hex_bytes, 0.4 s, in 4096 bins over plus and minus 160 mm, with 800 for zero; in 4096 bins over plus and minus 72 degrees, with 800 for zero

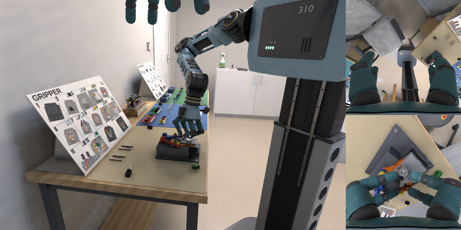R 50 338 695, -17 98 -11, 55 0 -84, 19, tips 19 -18 109, 19 18 109, -19 16 108, -19 -17 108. L -17 -46 294, 0 100 0, -50 0 87, 112, tips 19 66 131, 19 -66 131, -19 -66 131, -19 66 131. Base. Camera 401, 0 33 94, 100 0 0

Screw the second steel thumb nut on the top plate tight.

84D8C97E96FC80431BD3780080080080080080080080980C8008008007FF804800800800800000800800800800800800800800800800800800800800800
